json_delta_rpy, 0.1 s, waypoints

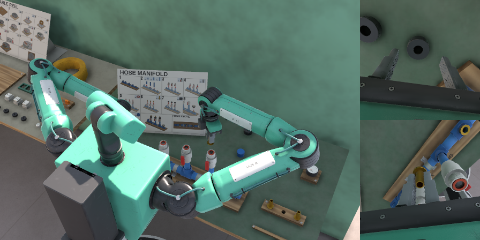R 422 -169 238, 1 0 -100, -67 -75 0, 14. L 373 227 51, 0 1 -100, 50 -87 -1, 72. Base. Camera -547 -645 1443, 59 37 -71, 49 -87 -5

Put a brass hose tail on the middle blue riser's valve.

{"right": {"position": {"x": -16.4, "y": 22.3, "z": 8.3}, "rotation": {"roll": 0.3, "pitch": 0.1, "yaw": 0.1}, "grip": 0.00}, "left": {"position": {"x": 0.1, "y": -0.8, "z": 0.3}, "rotation": {"roll": -0.3, "pitch": 0.0, "yaw": -0.6}}, "base": {"forward": 0.0, "left": 0.1, "turn_left": 0.0}}
